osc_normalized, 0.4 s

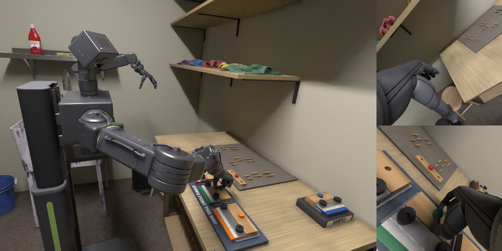R 536 -266 46, 0 0 -100, 100 4 0, 8, tips 14 25 90, 15 52 92, 5 38 53, -9 35 47, -18 35 43. L 378 449 372, 0 0 -100, -100 0 0, 81, tips 13 10 103, 18 -89 104, 3 -90 105, -11 -90 102, -24 -88 86. Base. Camera 95 -868 559, 39 87 -31, 92 -39 6

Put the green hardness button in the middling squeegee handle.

[-0.002, -0.004, -0.014, 0.000, 0.000, 0.000, 1.00, 0.000, 0.000, 0.000, 0.000, 0.000, 0.000, 0.000, 0.000, 0.000, 0.000, 0.000, 0.000, 0.000, 0.000, 0.000, 0.000, 0.000, 0.000, 0.000, 0.000, 0.000, -1.00, 0.000, 0.000, 0.000, 0.000, 0.000, 0.000, 0.000, 0.000, 0.000, 0.000, 0.000, 0.000, 0.000, 0.000, 0.000, 0.000, 0.000, 0.000]
